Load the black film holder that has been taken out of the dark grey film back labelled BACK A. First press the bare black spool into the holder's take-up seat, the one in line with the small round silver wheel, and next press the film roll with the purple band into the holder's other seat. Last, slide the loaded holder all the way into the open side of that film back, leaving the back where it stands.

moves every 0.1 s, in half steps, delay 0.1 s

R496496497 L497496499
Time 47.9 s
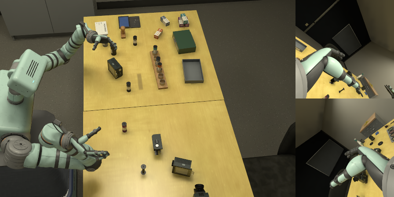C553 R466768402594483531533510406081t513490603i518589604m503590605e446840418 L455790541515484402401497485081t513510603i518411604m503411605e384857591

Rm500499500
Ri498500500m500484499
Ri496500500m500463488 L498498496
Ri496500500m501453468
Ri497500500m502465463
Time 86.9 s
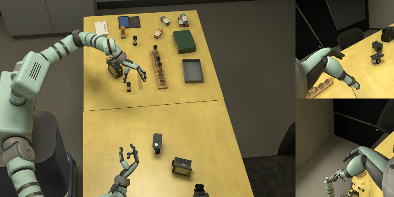C553 R486807415469451582594500535018t513518605i513561606m506536562e409824346 L491821516512588454401512498081t513510603i518411604m503411605e415817585

R497534499e507538496 L498534501e516544507
R496532500e507536496 L496532500e516542507
R494528501e505532497 L494528501e516542507
R491524500e505528497 L494524501499500498500e516538507
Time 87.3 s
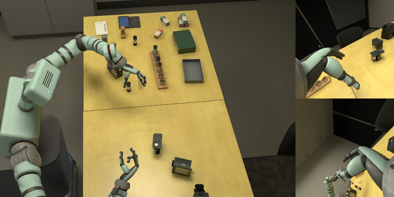C553 R486816415470451582594500535018t513518605i513561606m506536562e409831344 L491830516512588454401512498081t513510603i518411604m503411605e417826587

R491514500501500497500e504518498 L494512501e517534506
R491498500e503508501 L491498500501500497500
R491490500501500497500e503504501 L493490499
Re504510500 L493490499
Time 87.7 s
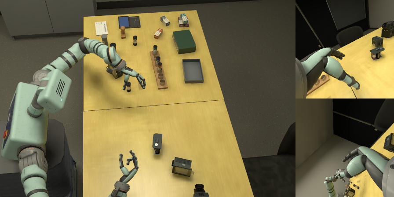C553 R486820415469451582594499535018t513518605i513561606m506536562e409833344 L490834516513588454401513498081t513510603i518411604m503411605e420833589

R492500498
hold
Lt500499501i500501501m500502500
L503502494503500501500t500495501i500505501m500505500
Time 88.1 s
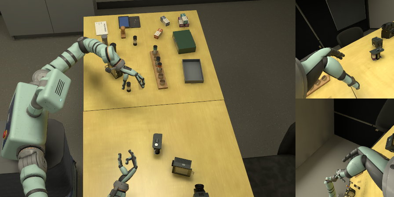C553 R485819415469452582594498535018t513518605i513561606m506536562e409833344 L490833516513588454401514498081t513510603i518411604m503411605e420832589

L507504480504500500500t500496501i500505501m500505500
L516512462509500500500t500496501i500501500m500501500
L526518447513502499500t500492501i500499500m500501500
L534522429518502499500t500498500i500497499m500502500
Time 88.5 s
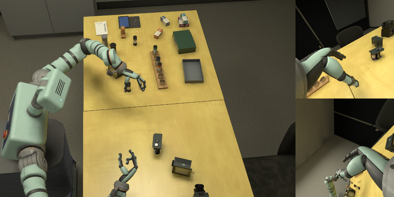C553 R485819415469452582594498535018t513518605i513561606m506536562e409833344 L492834512513590457401514499077t513506604i518419607m503415605e424832585

L539526417522502499500t500497501m500502500
L540528412522502499500t500503500i500496499
L541530409522502499500t499500500i500496499
L542530411523502496500t500494501i500499500m500502501
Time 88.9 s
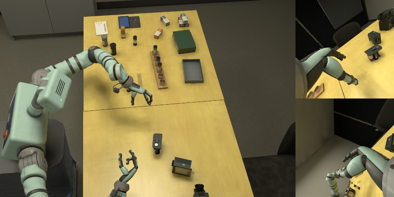C553 R485819415469451582594498535018t513518605i513561606m506536562e409833344 L502842492512596474401513503074t513503605i518417606m503416605e440830562

L542530411523500496500t500487501i500505501m500505500
L540530414521500497500t501485501i500508502m500505500
L539532417520502498500
L535532426515502499500t500512498i500496498m500496500
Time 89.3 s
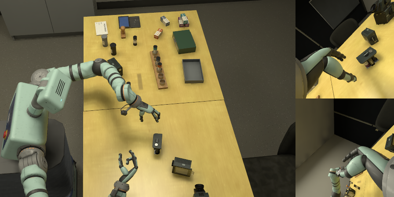C553 R485819415469451582594498535018t513518605i513561606m506536562e409833344 L511848475512599489401513506060t513492606i517420607m504421605e445829543

L530532438510502497500i500495498
L525532454505500497500i500495498
L518528467504500498500i500496498
L512520480
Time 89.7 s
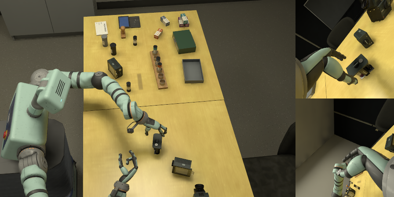C553 R485819415469451582594498535018t513518605i513561606m506536562e409833344 L519857460512599499401513508072t513503605i517421607m504417605e446832521

L508512489
L503504496
hold
hold
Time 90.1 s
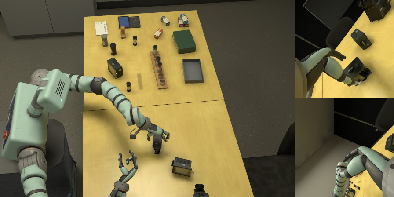C553 R485819415469451582594498535018t513518605i513561606m506536562e409833344 L521859457513599499401513509073t513504604i517421607m504417605e446832518

hold
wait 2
L495498507
hold
hold
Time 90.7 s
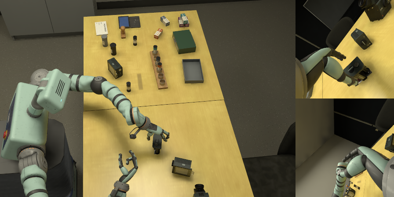C553 R485819415469451582594498535018t513518605i513561606m506536562e409833344 L520860458513599499401513509073t513504604i517421607m504417605e446833519

hold
L496500502t500497500i500494498m500501500
L496506502t500495500i500499498m500504500
L496514502t500495500i500503498m500505500
L496520500499500498500i501502499m500505500
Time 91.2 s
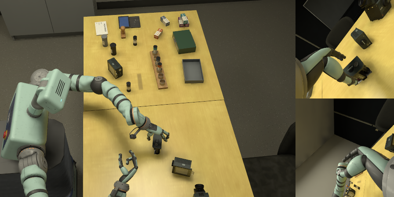C553 R485819415469451582594498535018t513518605i513561606m506536562e409833344 L520861458513599499401513509069t513501604i517420606m504419605e446834519

L496522500i501502499
L496520502
L496514500500498500500i500501500
L496508500
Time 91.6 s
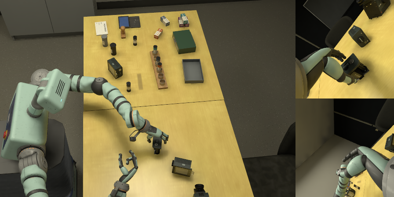C553 R485819415469451582594498535018t513518605i513561606m506536562e409833344 L520866458514599499401514508063t513499604i518423605m504423605e446837520

L496502502
hold
hold
Lt500497500i500503500m500503500
Lt500491500i500508500m500508500
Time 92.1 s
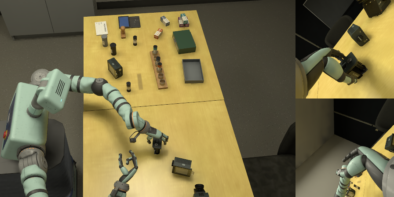C553 R485819415469451582594498535018t513518605i513561606m506536562e409833344 L520867457514599499401514508063t513499604i518423605m504423605e446837520

Lt500487500i500512500m500512500
Lt500488500i500512500m500512500
Lt500489500i500512500m500512500
Lt500491500i500505500m500506500
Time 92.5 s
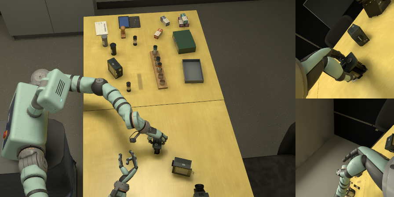C553 R485819415469451582594498535018t513518605i513561606m506536562e409833344 L520867457514599499401514508041t513487604i518434605m504434606e446837520

Lt500502500i500501500m500501500
Lt500496499i500504499m500501499
Lt500490498i499508498m500504498
Lt501485497i499509498
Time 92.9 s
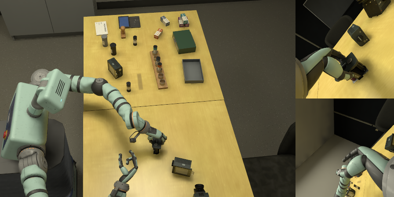C553 R485819415469451582594498535018t513518605i513561606m506536562e409833344 L520867457514599499401514508034t513485604i518439605m504438605e446837520

L496496502t501487497
Lt501486497i500510498m500506499
hold
hold
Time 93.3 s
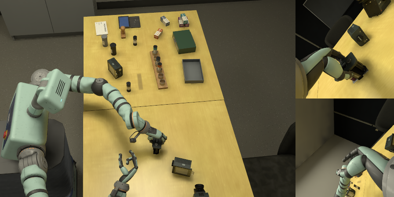C553 R485819415469451582594498535018t513518605i513561606m506536562e409833344 L520868457514599499401514508031t513482604i517439605m503439605e446837520

Rt500498500i500503500
Rt500487501i500516499m499503509
Rt498470498i502530495m498523530
Rt500460489i504541486m498555532
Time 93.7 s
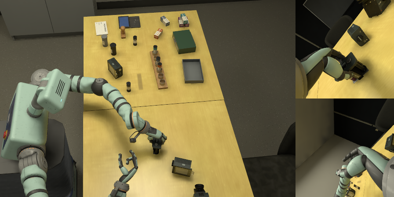C553 R485819415469451582594498535031t513511606i513571606m505537568e409833344 L520868457514599499401514508031t513482604i518439605m503439605e446837520

Rt499466485i505530487m499568517
Rt501478486i503520489m500550501
Rt500490491i502509494
Rm500510496
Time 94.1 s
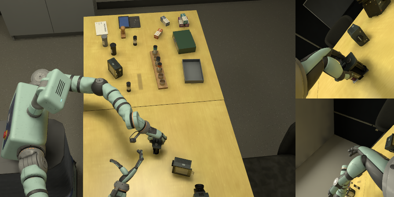C553 R485819415469451582594498535081t512472592i517608592m503604594e409833344 L520868457514599499401514508031t513482604i518439605m503439605e446837520

Rt501498498m500505497
L496494502
L496492502
L495484503499502498500
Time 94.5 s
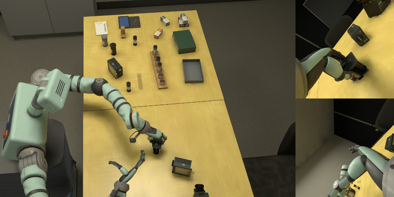C553 R485819415469451582594498535081t513469589i518610590m503610591e409833344 L520867457514599499401514508031t513482604i518439605m503439606e446837520

L492472507499504498500
L485460510500508500500
L481448515500514500500e499476523
R494496501 L476440518499518498500
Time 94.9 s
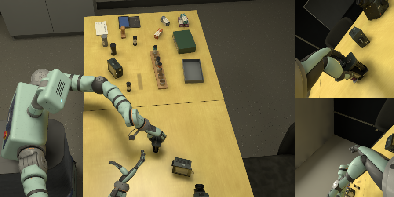C553 R485819415469451582594498535081t513469589i518610590m503610591e409833344 L519863458514599498402514511031t513482604i518439605m503439606e447835522

L469434522499524498500
R496498505 L465434524500530500500
R501498511500498500500 L462434526500532500500
R504502520500496500500 L458436528499534498500
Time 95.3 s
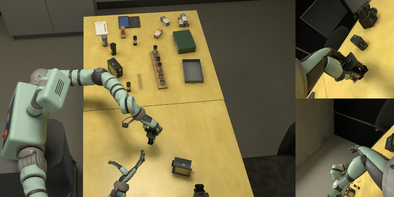C553 R485819415469451582594498535081t513469589i518610590m503610591e410834344 L512848463514599495406515532031t513482604i518439605m503439606e446829535

R507504533500494500500 L459436529499536498500
R512508546500492500500 L459436529500538500500
R518512558500490500500 L456438529500538500500
R521512568500486500500 L456440529500536500500
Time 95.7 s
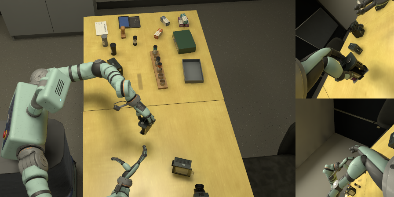C553 R488821422465451580592498539081t513469589i518610590m503610591e415842346 L505836468514599491417517553031t513482604i518439605m503439606e445827543

R522514573497486499500 L458440528500536500500
R523514574497488499500 L463444525497532499500
R523514574500488500500 L468454520497526499500
R523514572500486500500 L475466516500520500500
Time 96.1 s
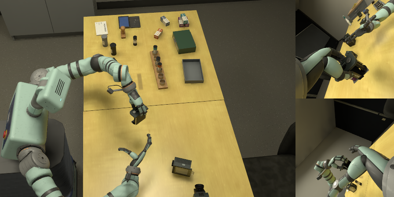C553 R494825439455451575586498550081t513469589i518610590m503610591e432853357 L495823474512598486436518574031t513482604i518439605m503439606e443823550

R522514570498486501500e557514558 L482476510500514500500
R519512563498490501500e549506553 L489484506500508500500
R515510553498492501500e539502547
R510506540500494500500e530498538 L496494502
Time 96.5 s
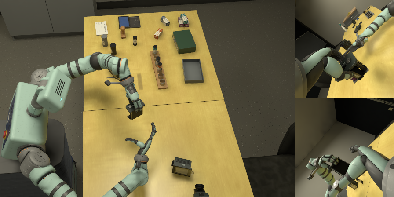C553 R499829454448451570581498559081t513469589i518610590m503610591e443854369 L493819476511598486443518580031t513482604i518439605m503439606e442822551

R505502525500496500500e520496528
R501500513
hold
hold
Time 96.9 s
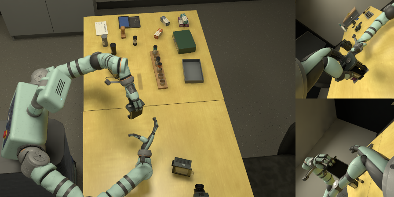C553 R500830458446451569579498561081t513469589i518610590m503610591e445854372 L492819476511598486443518580031t513482604i518439605m503439606e442822551

R498496501
hold
Rt496504504i502498502m500498502
Rt496508506
Rt497509506m500498502
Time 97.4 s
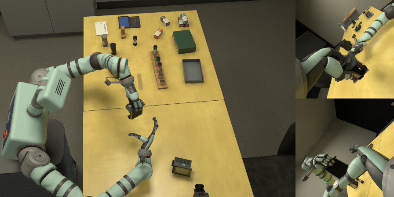C553 R501830458446451569579499561081t511471591i519609591m503610592e445854372 L492819476511598486443518580031t513482604i518439605m503439606e442822551

Rt498506504i501498502m500498502
Rt499503503i500498502m500498502
Rt500502502i500498502m500498502
Rt500503503i500498502m500498503
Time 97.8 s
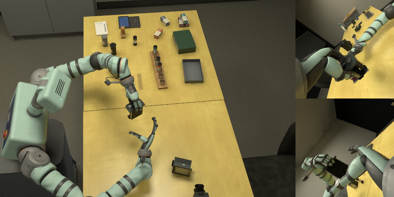C553 R501830458447451569579499561081t509478597i520607593m503607595e445854372 L492819476511598486443518580031t513482604i518439605m503439606e442822551

Rt500504503i500498502 Lt500487498m500507498
Rt499505503i500498502m500498503
Rt496506502i500498502
Rt494506502i500498502m500498502
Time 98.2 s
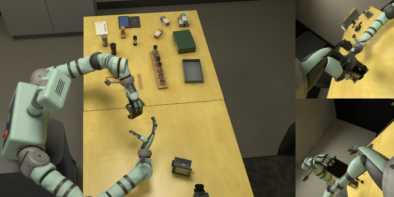C553 R501830458447451569579499561081t508483600i520605595m503605597e445854372 L492819476511598486443518580031t513483604i518440605m503439605e442822551

Rt495505501i500498502m500498502
Rt497504501m500498502
Rt498506502i500501500m500498502
Rt499503501m500498502
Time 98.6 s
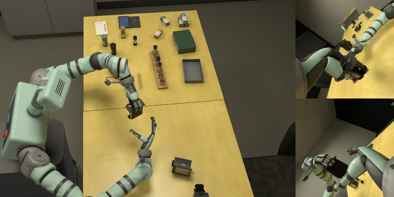C553 R501830458447451569579499561081t502490602i520603597m503603600e445854372 L492819476511598486443518580031t513483604i518440605m503439605e442822551

Rt500504501i500502499m500498502
Rt501503501
Rm500500501
Rt501500500
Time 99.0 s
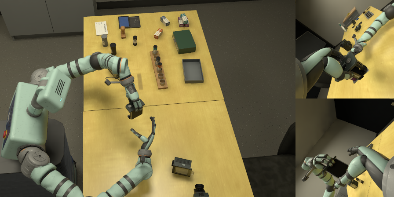C553 R501830458447451569579499561081t503494603i520605596m503601602e445854372 L492819476511598486443518580031t513483604i518440605m503439605e442822551

Rt500499499i500499500m500501500
Rm500502500
hold
Ri500499501m500502500
Rt500499500i500498502m500502500
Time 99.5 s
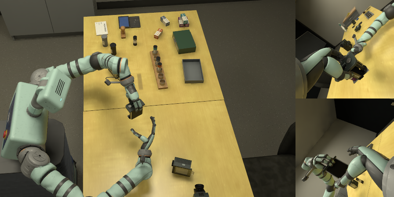C553 R501830458447451569579499561081t503493602i520604596m503603602e445854372 L492819476511598486443518580031t513483604i518440605m503439605e442822551

Ri500498501
Ri500501500
R496494505t500504501
R491492509
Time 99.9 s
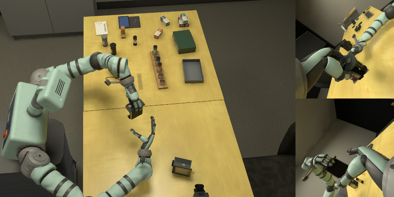C553 R501830458447451569579499561081t503492602i520601598m503605602e445854372 L492819476511598486443518580031t513483604i518440605m503439605e442822551

R486488519502498499500
R479482528503496501500
R475480534503496501500
R475480534503498501500
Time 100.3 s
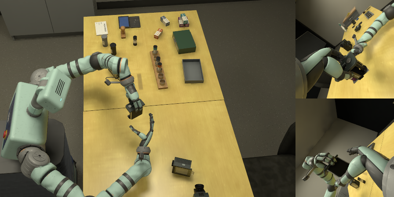C553 R498828463445450567578498562081t503496603i520603598m503605602e446854373 L492819476511598486443518580031t513483604i518440605m503439605e442822551

R477480529503498501500t501501500
R478482521
R480484518
R482484517
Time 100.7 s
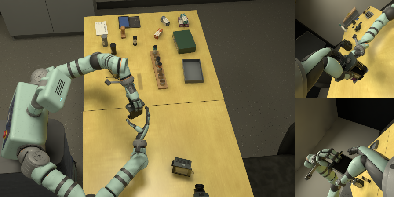C553 R494825468445449566578497563081t503497603i520603598m503605602e447854374 L492819476511598486443518580031t513483604i518440605m503439605e442822551

R484486513
R489488508t500501500
R494492506
hold
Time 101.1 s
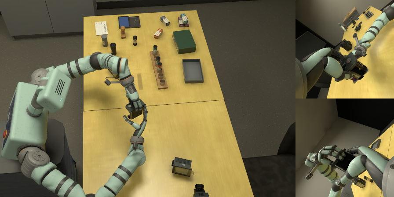C553 R491822471445449566578497563081t504498603i520603597m503605602e447853374 L492819476511598486443518580031t513483604i518440605m503439605e442822551

hold
hold
Rt508497501
Rt507506503
Rt505519503
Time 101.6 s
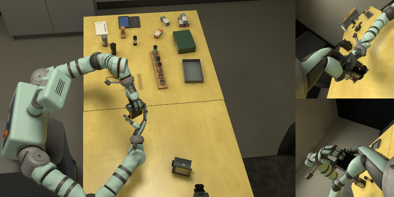C553 R491822471445449566578497563081t509498604i520603597m503605602e447853374 L492819476511598486443518580031t513483604i518440605m503439605e442822551

Rt501521503
Rt501522501
Rt503522499
Rt503517498
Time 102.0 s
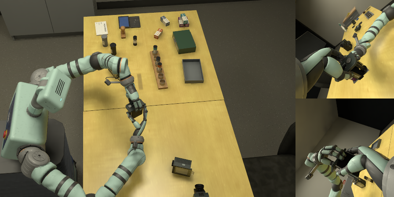C553 R491822471445449566578497563072t510520607i520603597m503605602e447853374 L492819476511598486443518580031t513483604i518440605m503439605e442822551

Rt503516497
Rt504517495i500504497
Rt505520494i499505497
R498496501t506523491i499505496
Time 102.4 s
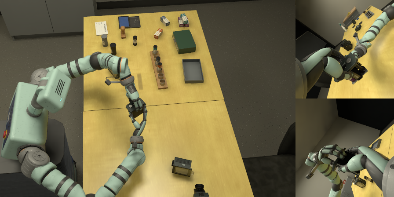C553 R491822471445449566578497563062t512530606i520605596m503606602e447853374 L493819476511598486443518580031t512483604i517439605m503440605e442822551

Rt506523490i499505496m500499500
Rt497506497i500498501m500496501
Rt492488500i500496503m500494502 Lt503487498m501506498
Rt491483501m501491503
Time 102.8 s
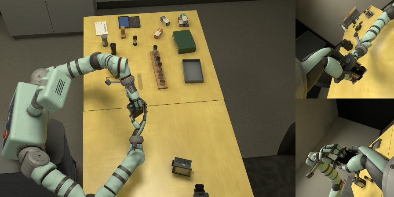C553 R491822471445449566578497563062t511531605i519607594m503606601e447853374 L493819476511598486443518580031t512483604i517439605m503440605e442822551

Rt493481501i500497502m501492504
Rt498480500m500499501
Rt503489500m500504499
Rt505498500m499507497
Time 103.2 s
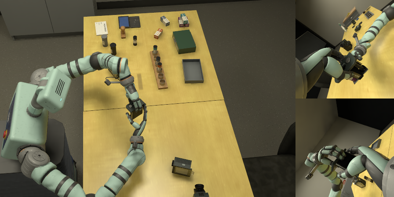C553 R491822471445449566578497563078t505512605i519604596m504601604e447853374 L492819476511598486443518580031t513483604i518439605m504440605e442822551

Rt505506500m500504498
Rt504507500
Rt503506499
Rt502504499
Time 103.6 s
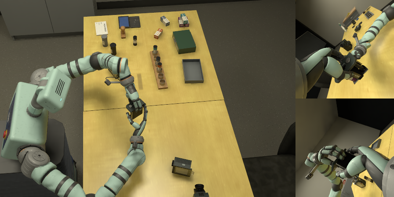C553 R491822471445449566578497563074t512518605i519604596m504606601e447853374 L492819476511598486443518580031t513483604i518439605m504440605e442822551

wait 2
R502494504497496504500
R506494503494492506500
R504496503495494503500
hold
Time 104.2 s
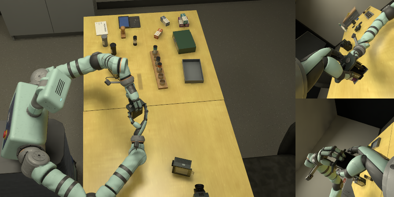C553 R492822471444449565576500566074t513519604i519604596m504606601e448851375 L492819476511598486443518580031t513483604i518439605m504440605e442822551

hold
Rt500510500i500495503m500493503
Rt499510500i499495503m500487504
Rt499509500i499495503m500487504
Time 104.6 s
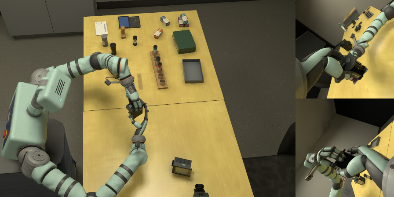C553 R492822471444449565575501566065t512522605i519600599m504599604e448851375 L493819476511598486443518580031t513483604i518439605m504440605e442822551

Rt498509500i499495503m500490502
Rt499509500i500495503m499487503
Rt500512499i500495503
Rt502519496i500494503m499487502
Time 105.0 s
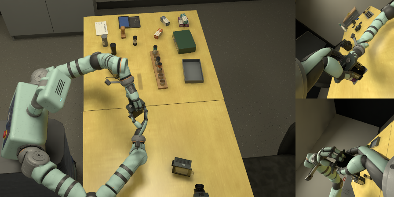C553 R492822471444449565575501566062t510522607i518597601m503594605e448851375 L492819476511598486443518580031t514483604i518439605m504440605e442822551

Rt503520496i500494503m500487502
hold
R496496500500498500500t504519496 Lt498486497m500505498
hold
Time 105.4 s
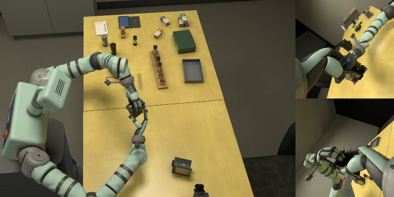C553 R492822471444449565575501566059t511524607i518597601m503594605e448851375 L493819476511598486443518580031t515483604i518439605m504440605e442822551

hold
Lt498490498i500508499m500503499
Lt499497500i500503500m500501500
Lt500501500i500499500m500499500
Lt500501500m500499500
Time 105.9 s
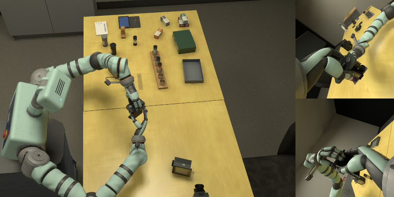C553 R492822471444449565575501566059t513524607i518597601m502594605e448851375 L492819476511598486443518580032t515484604i517438606m503440605e442822551

Lt500502500i500499500m500498500
Lt500502500i500498500m500498500
Lt499506500i500494500m500493500
Lt498512500i500489500m500488500
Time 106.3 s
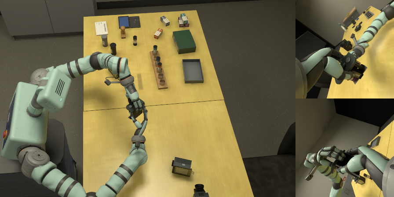C553 R492822471443449565575501567058t513525607i518597601m502594605e448851375 L492819476511598486443518580040t515487605i517434606m503436605e442822551

Lt497514500i500489500m500488500
Lt498508500
Lt499502500m500496500
hold
